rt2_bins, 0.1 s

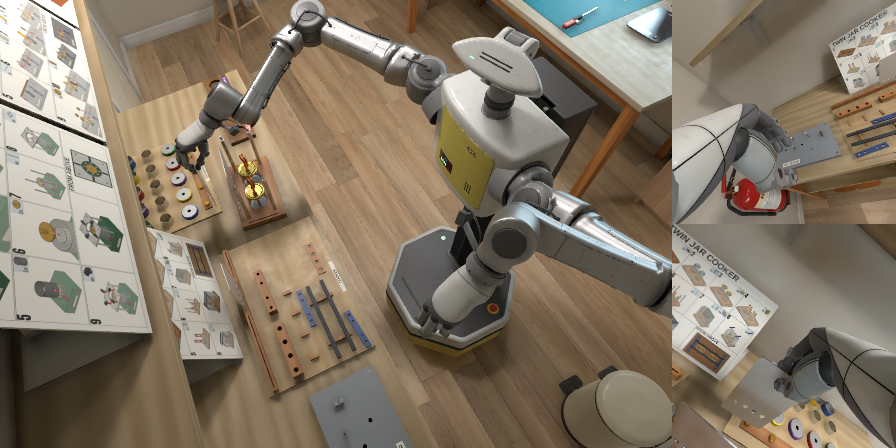R 773 -391 1090, 24 2 -97, 97 7 24, 0, tips 18 47 133, 26 60 136, 6 60 136, -11 45 63. L 426 360 1255, 0 0 -100, -96 -26 0, 35, tips 14 -25 134, 26 -77 136, 7 -77 135, -11 -43 71. Base. Camera 659 554 2061, -15 -50 -85, -90 42 -8

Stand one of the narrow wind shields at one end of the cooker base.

0 126 109 128 128 128 130 254 128 128 128 128 128 128 128 128 128 128 128 128 128 128 128 128 128 128 169 128 128 128 128 128 128 128 128 128 128 128 128 128 128 128
